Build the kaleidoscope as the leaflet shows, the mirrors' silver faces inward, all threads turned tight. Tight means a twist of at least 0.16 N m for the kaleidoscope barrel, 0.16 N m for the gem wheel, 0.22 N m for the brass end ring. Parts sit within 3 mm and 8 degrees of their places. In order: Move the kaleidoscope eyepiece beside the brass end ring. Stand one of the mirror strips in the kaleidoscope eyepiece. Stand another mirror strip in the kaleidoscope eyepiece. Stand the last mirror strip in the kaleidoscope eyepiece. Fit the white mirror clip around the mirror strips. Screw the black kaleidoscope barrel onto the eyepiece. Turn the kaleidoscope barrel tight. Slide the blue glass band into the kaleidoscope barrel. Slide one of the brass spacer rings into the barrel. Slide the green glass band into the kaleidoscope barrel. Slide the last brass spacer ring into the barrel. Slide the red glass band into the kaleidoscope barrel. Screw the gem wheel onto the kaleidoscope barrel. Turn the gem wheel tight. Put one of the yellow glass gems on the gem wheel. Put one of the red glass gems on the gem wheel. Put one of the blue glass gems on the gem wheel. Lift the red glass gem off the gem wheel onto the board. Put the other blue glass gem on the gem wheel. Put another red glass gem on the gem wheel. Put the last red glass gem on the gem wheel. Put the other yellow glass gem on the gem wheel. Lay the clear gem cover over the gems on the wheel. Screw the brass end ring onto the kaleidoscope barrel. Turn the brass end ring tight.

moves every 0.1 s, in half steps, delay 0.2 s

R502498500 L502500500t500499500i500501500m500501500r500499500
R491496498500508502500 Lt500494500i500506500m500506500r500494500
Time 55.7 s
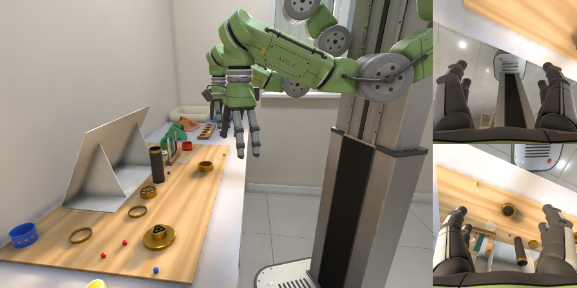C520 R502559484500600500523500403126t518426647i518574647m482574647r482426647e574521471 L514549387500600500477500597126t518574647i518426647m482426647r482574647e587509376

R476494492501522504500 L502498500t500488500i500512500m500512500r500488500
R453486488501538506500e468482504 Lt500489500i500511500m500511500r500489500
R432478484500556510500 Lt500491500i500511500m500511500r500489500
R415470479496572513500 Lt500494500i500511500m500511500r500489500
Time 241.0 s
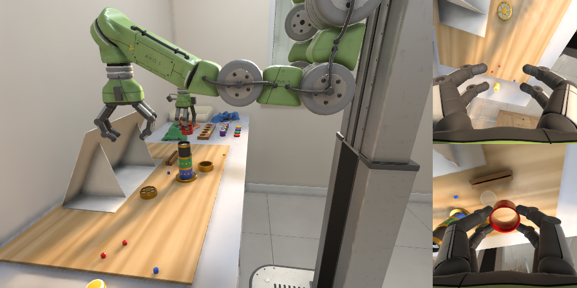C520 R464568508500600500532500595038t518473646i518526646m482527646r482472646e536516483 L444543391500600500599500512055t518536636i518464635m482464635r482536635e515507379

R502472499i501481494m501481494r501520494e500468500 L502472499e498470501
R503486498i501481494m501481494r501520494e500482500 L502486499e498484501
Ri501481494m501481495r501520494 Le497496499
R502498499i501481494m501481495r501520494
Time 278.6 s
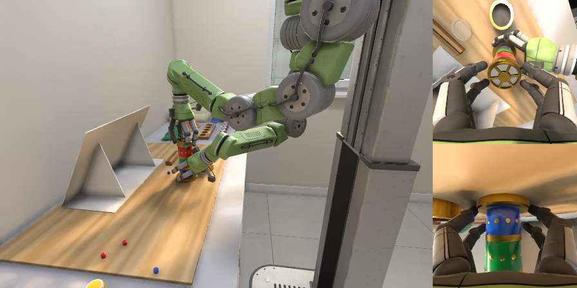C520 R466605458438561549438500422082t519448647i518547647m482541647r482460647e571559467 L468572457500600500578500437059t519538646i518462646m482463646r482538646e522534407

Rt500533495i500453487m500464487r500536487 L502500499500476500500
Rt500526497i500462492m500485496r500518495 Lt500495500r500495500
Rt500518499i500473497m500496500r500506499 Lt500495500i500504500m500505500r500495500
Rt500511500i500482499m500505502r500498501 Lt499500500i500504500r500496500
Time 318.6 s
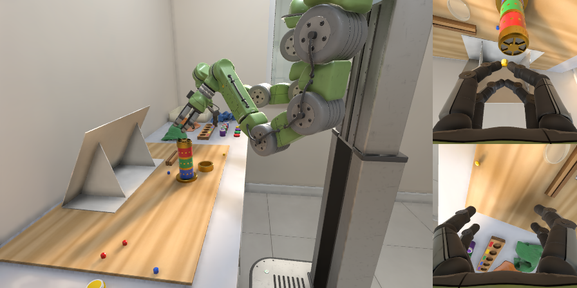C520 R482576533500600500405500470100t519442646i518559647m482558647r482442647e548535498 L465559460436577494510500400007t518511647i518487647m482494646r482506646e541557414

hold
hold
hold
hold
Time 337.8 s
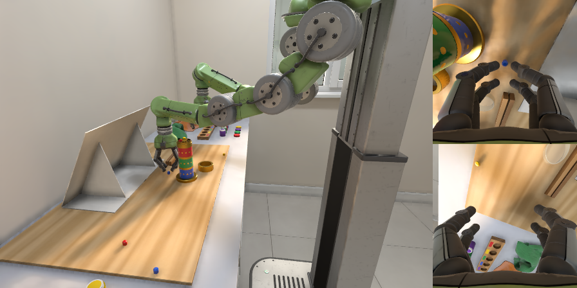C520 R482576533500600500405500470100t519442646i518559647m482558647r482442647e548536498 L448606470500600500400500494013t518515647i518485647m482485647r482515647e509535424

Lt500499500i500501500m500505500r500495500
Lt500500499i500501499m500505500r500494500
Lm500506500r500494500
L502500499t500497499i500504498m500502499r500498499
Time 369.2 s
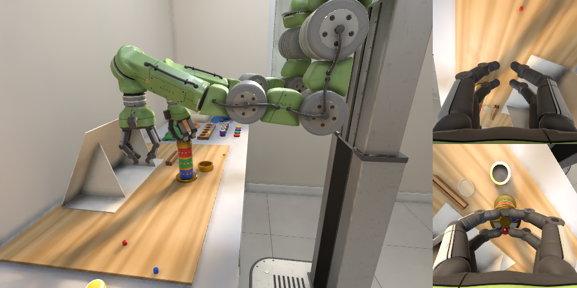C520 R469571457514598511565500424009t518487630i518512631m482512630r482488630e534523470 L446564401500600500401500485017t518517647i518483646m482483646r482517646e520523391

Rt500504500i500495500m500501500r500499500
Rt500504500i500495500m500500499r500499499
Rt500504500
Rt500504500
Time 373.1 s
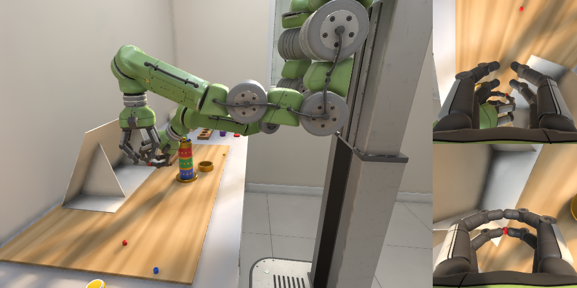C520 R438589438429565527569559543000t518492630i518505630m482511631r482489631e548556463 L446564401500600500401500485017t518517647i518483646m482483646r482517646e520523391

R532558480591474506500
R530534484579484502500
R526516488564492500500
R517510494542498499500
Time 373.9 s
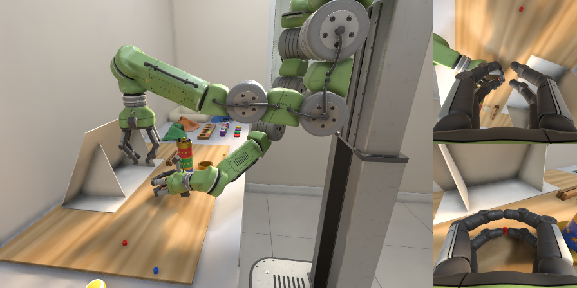C520 R446604433418528551553500585000t518492630i518505630m482511631r482489631e548557452 L446564401500600500401500485017t518517647i518483646m482483646r482517646e520523391

L503498501
hold
R504500502
L504498500t500502499i500498500m500498500r500502500
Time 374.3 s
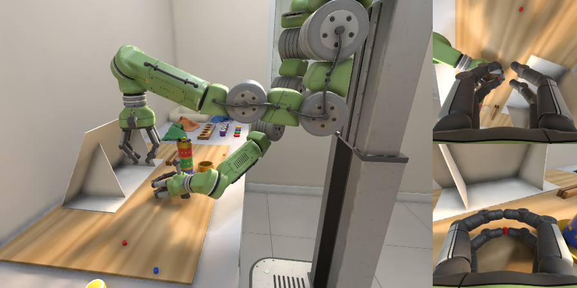C520 R446605433418528551553500585000t518492630i518505630m482511631r482489631e547557452 L446564401500600500401500485017t518517647i518483646m482483646r482517646e520523390

Rt500498500i500502500m500499499r500501499 L508502486500498500500
Rt500492501i500509500m500504499r500496499 L515508467500496500500t500502500
Rt500490501i500514500m500508500r500492500 L523520446500494500500
Rt500492500m500508500 L529532425500490500500
L532544409500486500500
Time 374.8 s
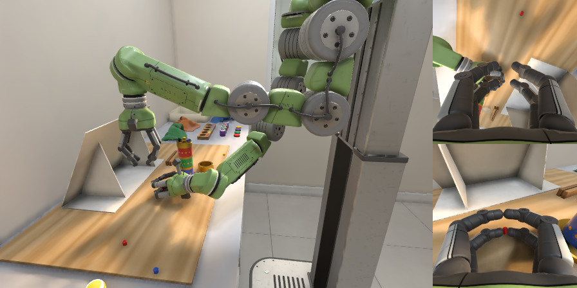C520 R446605434419528551553500585007t518487631i518510630m482513630r482487630e547557452 L448565396500600501401500483021t518519646i518482646m482481646r482518646e523525388

R504498500 L536552399498484501500
R513494494 L538560396497484499500
R518484491498500501500 L538562398499486498500
R500470504493500504500 L535558405499486498500
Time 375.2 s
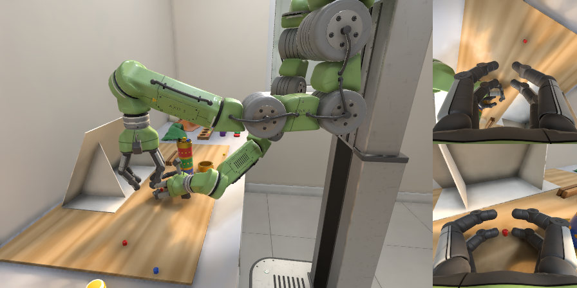C520 R446605433419528551553500585022t518481630i518519630m482519630r482481631e548557452 L455576375499600501404499473022t518519647i518481646m482481646r482519646e531533381

R477456524488500507500 L533554413497486499500
R460440537480502510500 L527546431498490501500
R452430544476502510500 L520536450498492501500
R451426550473504510500 L512528471
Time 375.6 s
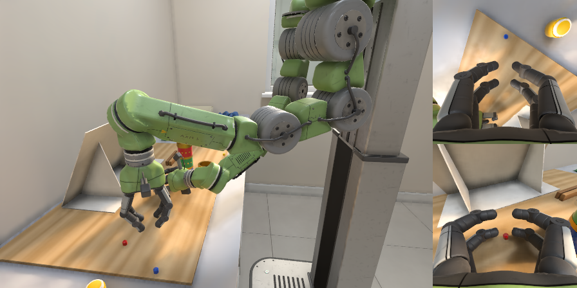C520 R444598435417529549553508585022t518481630i518519630m482519630r482481631e550558457 L462589355500600501407501463022t518519647i518481646m482481646r482519646e535539376

R453424553470504509500 L505522490
R457426555464506506500 L502510499
R464430563459510502500
R477438573455514495500
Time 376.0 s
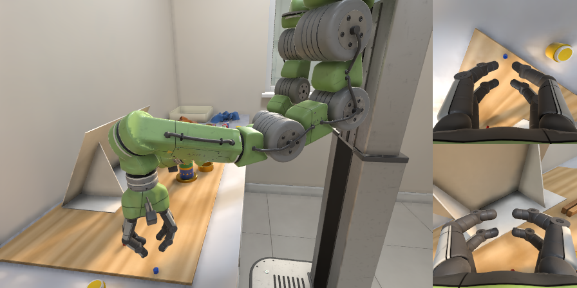C520 R433582446417534544554529579022t518481630i518519630m482519630r482481631e549557463 L464595349500600501408500461022t518519647i518481646m482481646r482519646e536542375

R492448585450516489500
R512468591451516479500
R532486593455516469500
R545498590463514464500e487482536
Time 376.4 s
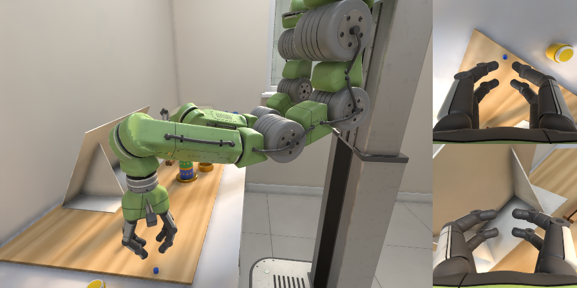C520 R429570462424553538564551558022t518481630i518519630m482519630r482481631e547553470 L464595349500600500408500461022t518519647i518481646m482481646r482519646e536542375

R551500586470512460500e482482532
R555502584474508459500
R555502584477506460500
R558500584481504458500
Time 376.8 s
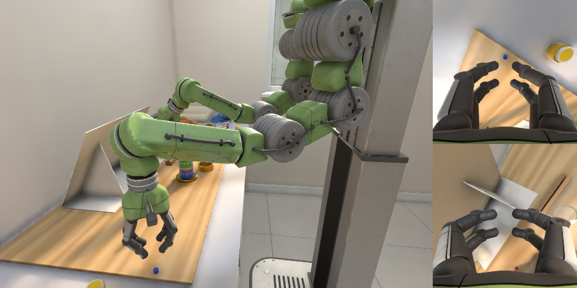C520 R439570481444579526581544538022t518481630i518519630m482519630r482481631e545549478 L464595349500600500408500461022t518519647i518481646m482481646r482519646e536541375

R558492584482502460500
R558486584482500460500
R555482584484498460500
R551478581486496462500
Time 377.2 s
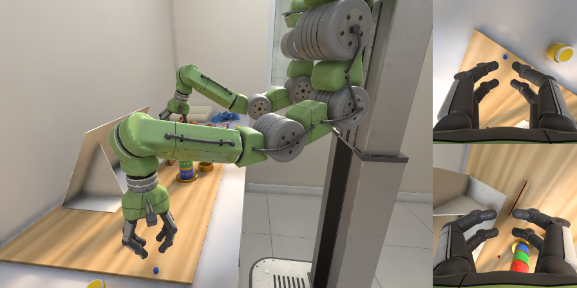C520 R452570499470594513592525531022t518481630i518519630m482519630r482481631e541541486 L464595349500600500408500461022t518519647i518481646m482481646r482519646e536541375

R545476576486496466500
R533478557490496476500
R522484536492498484500
R513492518
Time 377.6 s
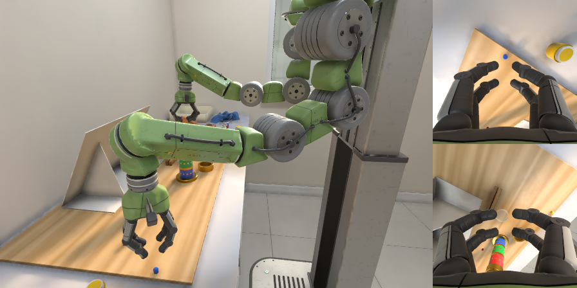C520 R463565515495600502594505533022t518481630i518519630m482519630r482481631e536528495 L464595349500600500408500461022t518519647i518481646m482481646r482519646e536541375

R505496504501500497500
hold
hold
hold
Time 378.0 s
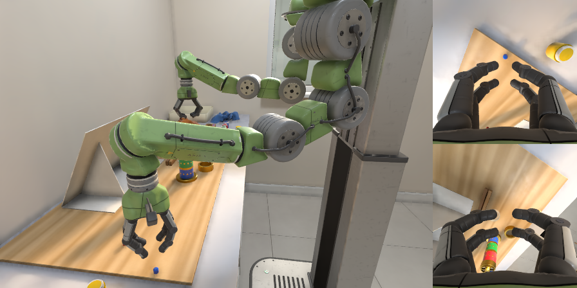C520 R465564519500600499594500533022t518481630i518519630m482519630r482481631e535526496 L464595349500600500408500461022t518519647i518481646m482481646r482519646e536541375

hold
hold
L503518501e497520499
L500538500e497526499
R503498501 L500544500
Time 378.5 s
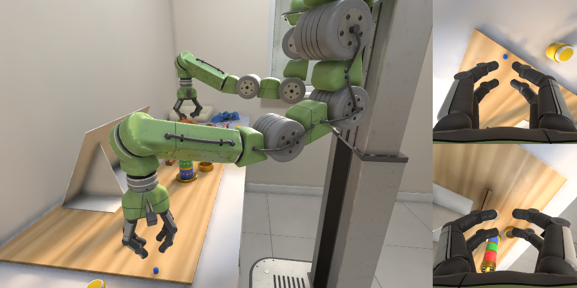C520 R465564519500600500594500533022t518481630i518519630m482519630r482481631e535526496 L464595349500600500408500461022t518519647i518481646m482481646r482519646e536543375

L500538500t500497500i500502500m500502500r500498500
L503536501t500495500i500504500m500504500r500496500
L503526501t500495500i500504500
L503514501t500495500i500505500m500504500r500496500
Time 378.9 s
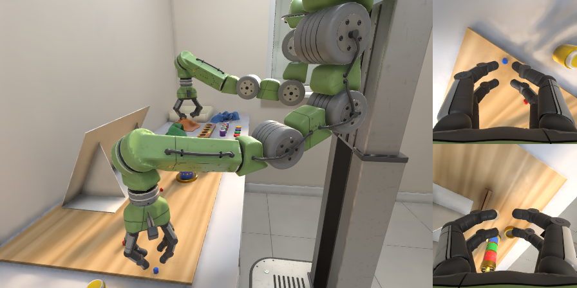C520 R465564519500600500594500533022t518481630i518519630m482519630r482481631e535526496 L463605349500600500408500461019t518518647i518482646m482482646r482518646e536547375

Lt500495500i500505500m500504500r500496500
Lt500495500i500505500m500504500r500496500
Lt500501500i500499500m500504500r500496500
Lt500501499i500499499m500504500r500496500
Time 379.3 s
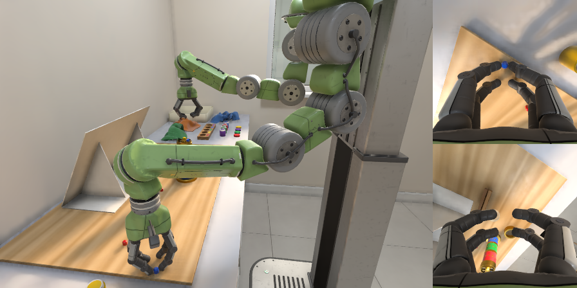C520 R465564519500600500594500533022t518481630i518519630m482519630r482481631e535526496 L463608349500600500408500461009t518512647i518487647m482487646r482513646e537548375

Lm500504500r500496500
Lm500504500r500496500
L503496501m500504500r500495500
L503490501t500499499i500502499m500502499r500498499
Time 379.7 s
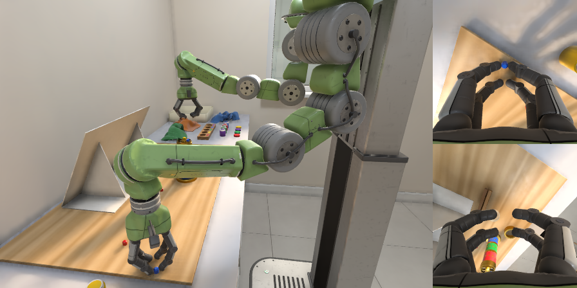C520 R465564519500600500594500533022t518481630i518519630m482519630r482481631e535526496 L464608349500600500408500461011t518513646i518486646m482492646r482508646e537548375

L500482500t500495499i500507498m500506497r500494497
L500478500t500496501i500504501m500503500r500497500
L503478501t500499500i500501500m500503499r500497499
L503488501t500497498i500506497m500508497r500492497
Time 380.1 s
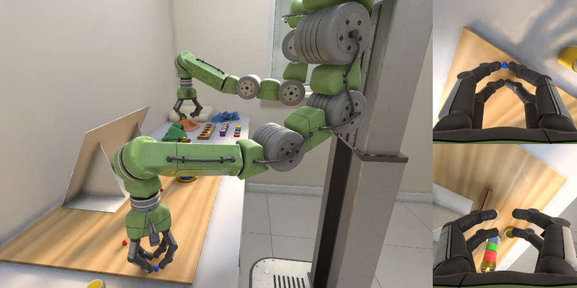C520 R465564519500600500594500533022t518481630i518519630m482519630r482481631e535526496 L463605349500600500408500461008t518512646i518487646m482493646r482506646e536547375

Li500508496m500508496r500491496
Lt500494498i500508497m500510496r500490496
L502498499t500494498
hold
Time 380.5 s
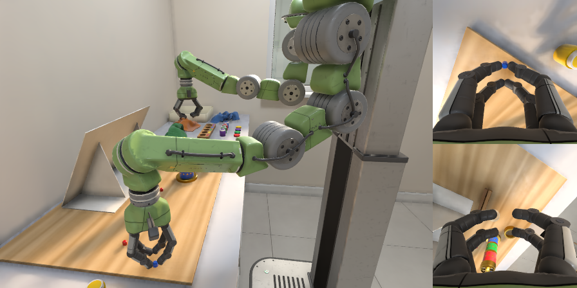C520 R465564519500600500594500533022t518481630i518519630m482519630r482481631e535526496 L464603349500600500408500461008t518512646i518488646m482494646r482506647e536546375

hold
hold
L496492512500502500500
L489484528500504500500
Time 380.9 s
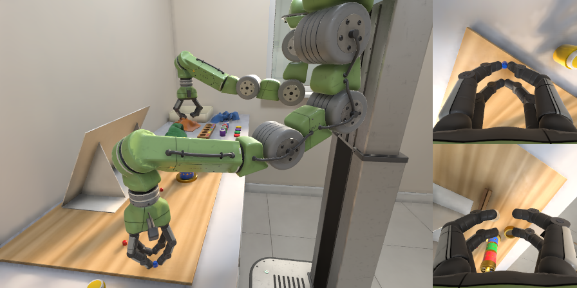C520 R465564519500600500594500533022t518481630i518519630m482519630r482481631e535526496 L464603349500600500408500461007t518511646i518488646m482494647r482506647e536546375

L485476555500510500500
L481468578500514500500
L483456601500518500500
L486446617500522500500
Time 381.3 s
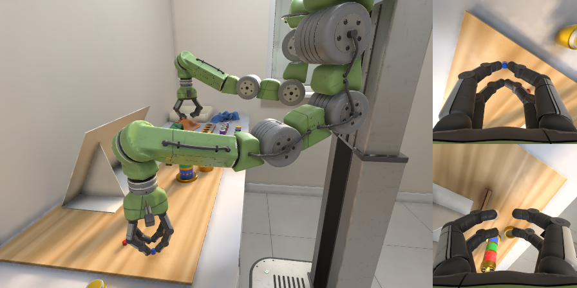C520 R465564519500600500594500533022t518481630i518519630m482519630r482481631e535526496 L460598360500600500406500467007t518511646i518488646m482494647r482506647e535544378

L491442621500524500500
L493442620502526499500
L496442621502526499500
L498442621502526499500
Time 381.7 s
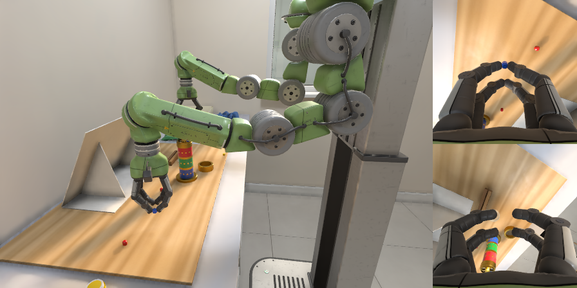C520 R465564519500600500594500533022t518481630i518519630m482519630r482481631e535526496 L457586386500600499401500484007t518511646i518488646m482494647r482506647e533539385

L503442621502528499500
L504442620503528501500
L506442622503528501500
L508444622502526499500
